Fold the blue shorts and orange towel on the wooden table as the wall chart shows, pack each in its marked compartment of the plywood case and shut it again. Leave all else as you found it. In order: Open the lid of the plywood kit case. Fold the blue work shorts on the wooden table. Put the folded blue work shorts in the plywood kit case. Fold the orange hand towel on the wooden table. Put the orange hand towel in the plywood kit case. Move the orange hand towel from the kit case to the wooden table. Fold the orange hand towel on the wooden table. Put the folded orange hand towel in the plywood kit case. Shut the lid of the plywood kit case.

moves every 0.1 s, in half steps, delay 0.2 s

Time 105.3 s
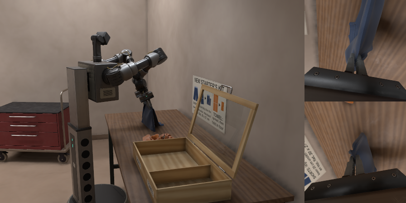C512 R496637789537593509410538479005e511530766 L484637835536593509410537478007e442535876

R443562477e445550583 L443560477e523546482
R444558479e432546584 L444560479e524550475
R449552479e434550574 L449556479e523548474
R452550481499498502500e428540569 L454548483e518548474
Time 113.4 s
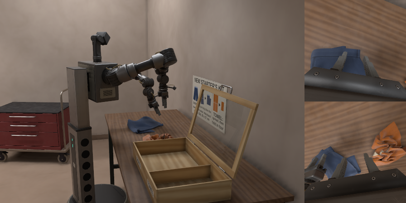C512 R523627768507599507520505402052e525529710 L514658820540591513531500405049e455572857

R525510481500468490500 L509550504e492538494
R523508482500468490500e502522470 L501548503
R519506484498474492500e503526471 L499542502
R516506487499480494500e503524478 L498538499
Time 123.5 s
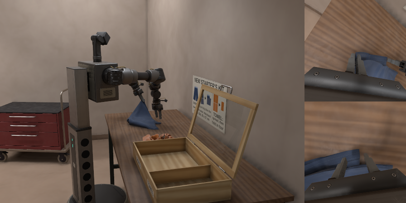C512 R513669834512599507549500413052e510568776 L478643890545589507547483413005e395570916

R502542501
R500530500e492518509
R498522499
R500512500
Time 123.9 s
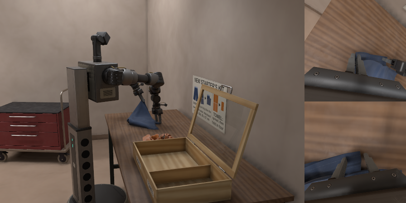C512 R513678834512599507549500413052e508575778 L478643890545589507547483413005e395571916

hold
hold
hold
R500504500500500500492
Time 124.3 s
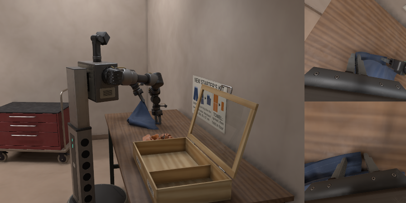C512 R513680834512599507549500413052e507576778 L478643890545589507547483413005e395570916

hold
R501504498
R502504497498500499497
hold
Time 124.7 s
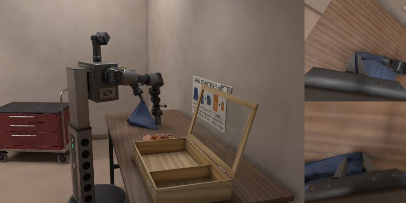C512 R512680834512599508549501413044e507576778 L478643890545589507547483413005e395571916

hold
R502504497498500499492
hold
R502504497498500499492
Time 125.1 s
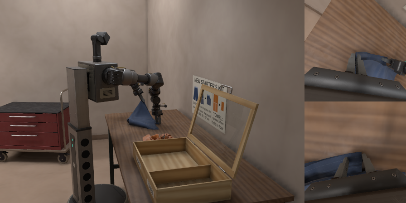C512 R512680834512599508549501413035e507576778 L478643890545589507547483413005e395571916

hold
R501504498497500501493
hold
hold
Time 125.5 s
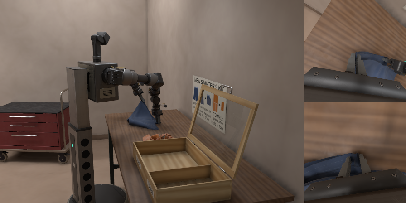C512 R512680834512599508549501413021e507576778 L478643890545589507547483413005e395571916

R501506496
R501506496500502500492
R501504496
R502504497498500499500
